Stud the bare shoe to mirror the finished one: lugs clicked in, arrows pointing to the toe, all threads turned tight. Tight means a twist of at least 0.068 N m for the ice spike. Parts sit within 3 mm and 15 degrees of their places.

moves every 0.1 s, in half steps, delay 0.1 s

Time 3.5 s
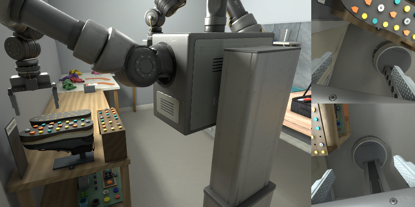C520 R499538478500600500586500551110e561440478 L392564408500600500586500551110e408473352

hold
B500500496
B500500486
B500500471
R503500503 L502500505 B500500456
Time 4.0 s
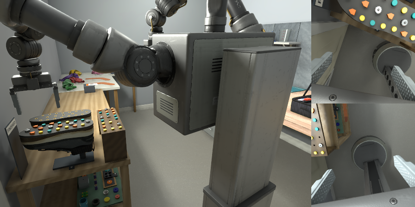C520 R500538478500600500587500549110e562440478 L392564412500600500587500549110e407473354

B500500443
B500500434
L503498503 B500500427
B500500423
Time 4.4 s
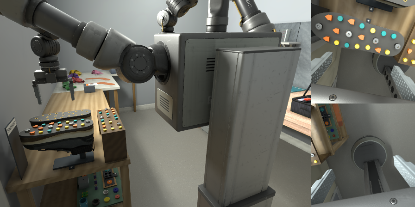C520 R515538486500600500594500534110e574440475 L398564438500600500594500535110e403473376

R503500499 B500500421
B500500424
B500500429
B500500437
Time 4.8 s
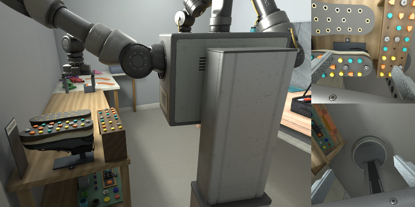C520 R536539492500600500599500513110e591440468 L411564471500600500599500513110e402473409

R499498497 B500500448
L497500497 B500500460
R496498498 B500500474
L497500497 B500500489
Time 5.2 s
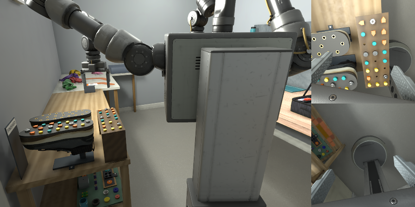C520 R550538493500600500600500499110e602440461 L423564489500600500600500499110e406472432

R496500498 L497500497 B503500499
B508500505
B515500507
B522500510
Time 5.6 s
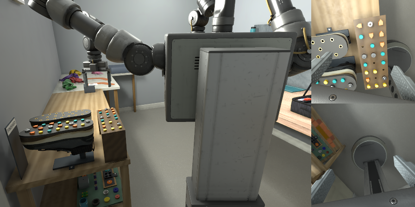C520 R549538494500600500600500498110e603440461 L422564491500600500600500499110e406473435

B529500512
B534500515
B540501518
B545501521
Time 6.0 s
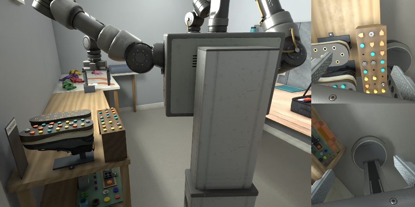C520 R546538506500600500600500502110e601440473 L420564499500600500600500502110e405473442

R497500501 L498500499 B551501522
B555501523
B560501526
B565502528
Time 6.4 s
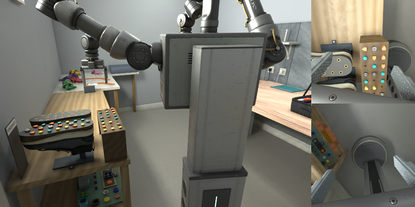C520 R539538527500600500600500508110e595440496 L413564511500600500600500509110e402473452

B568502529
L498500499 B571502530
B573502530
B575502532
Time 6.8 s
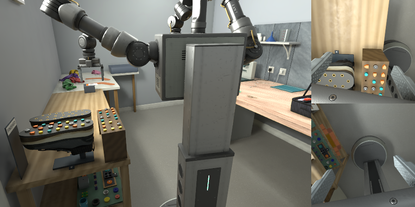C520 R527538554500600500599500517110e586440527 L403564527500600500599500517110e398473467

B577503534
B577503533
B579503533
B578502531
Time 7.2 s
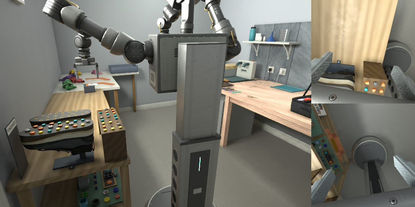C520 R511538582500600500596500526110e573440561 L390564544500600500596500527110e391473483

B578502532
B576502532
L501500498 B574502532
B573502532
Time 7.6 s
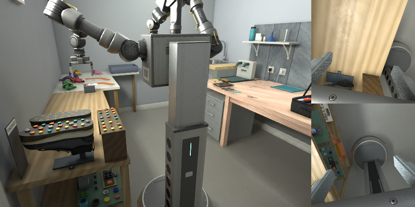C520 R493538610500600500594500535110e557440594 L376564561500600500594500535110e383473500

B569502530
B566502529
B562502526
B558502524
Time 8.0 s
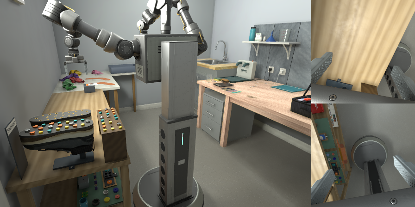C520 R474539632500600500590500543110e539440623 L362564573500600500590500543110e374473514

B553502522
B548501520
B544501517
R503498497 L503498499 B539501515
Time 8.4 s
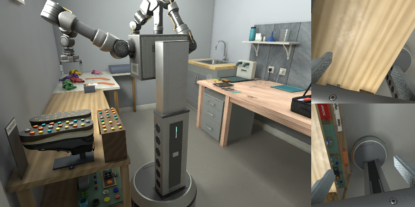C520 R459538648500600500587500549110e523440644 L351564582500600500587500549110e366473524

B532501514
B525501510
L503498497 B519501507
B513501505
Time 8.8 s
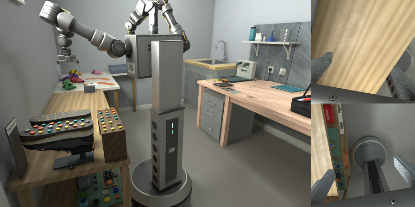C520 R450539658500600500585500552110e513440657 L344564587500600500585500552110e361473530

B506500503
B502500503
B500500507
B500500513
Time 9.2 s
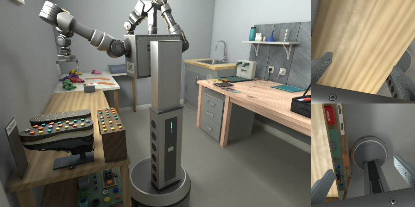C520 R448538659500600500585500552110e511440660 L343564589500600500585500552110e359473533

B500500519
B500500523
R498500499 L499500497 B500500528
B500501532
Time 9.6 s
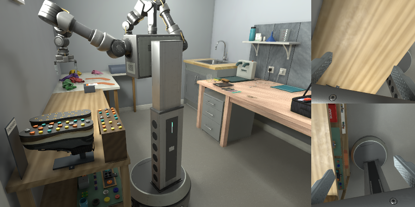C520 R444538656500600500582500557110e507440660 L343564580500600500582500557110e361473526

B500501537
L501500498 B500501542
B499501547
B499501552
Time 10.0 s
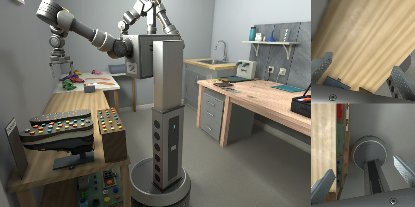C520 R436538649500600500576500565110e498440660 L343564562500600500575500566110e367473512

B500501556
R501500498 B500501561
B500501563
B500501567
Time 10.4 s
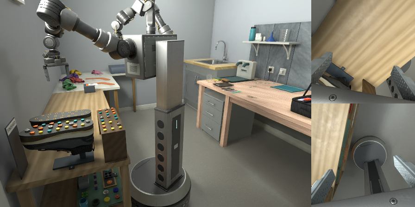C520 R425538638500600500564500577110e485440659 L348564537500600500564500577110e379473492

B500501572
L501500498 B499501574
B499501578
R501498498 L503498497 B499501580
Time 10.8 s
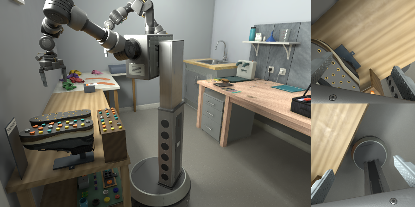C520 R414538621500600500547500588110e469440654 L359564507500600500547500588110e399473469

L503498499 B500501583
B500501586
B499501587
B499501588
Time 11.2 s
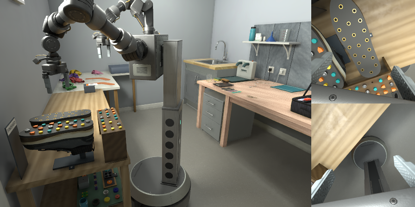C520 R406538599500600500525500597110e452440645 L380564475500600500524500597110e427473448

B499501591
B499501592
B499501592
B499501593
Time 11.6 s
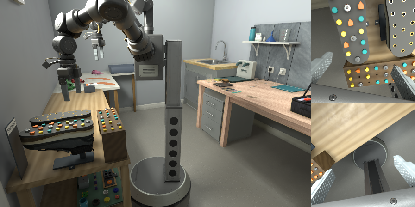C520 R404538574500600500499500600110e437440630 L411564448500600500499500600110e462473434

B499501592
B499501593
R502500501 B499501591
B499501590
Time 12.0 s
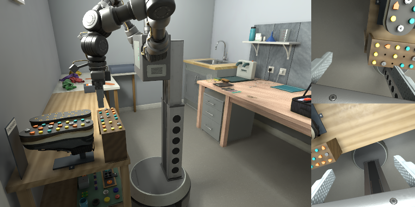C520 R408538549500600500473500596110e425440612 L448564429500600500473500596110e502473429

B499501589
B499502589
B498502586
B498502585
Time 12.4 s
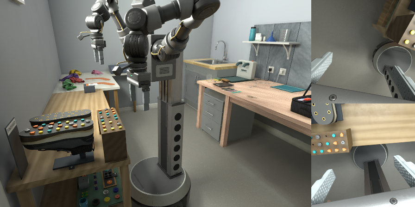C520 R418538527500600500450500586110e419440592 L487564420500600500449500586110e539473434

B499502582
B499502581
B499502576
B499502572
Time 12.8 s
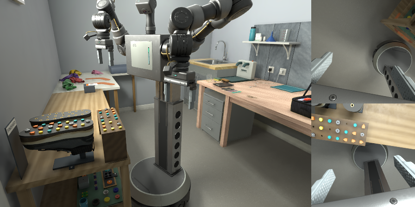C520 R433538509500600500431500572110e418440572 L524564421500600500431500572110e572473447

B500502569
B499502565
B499502562
B499502558
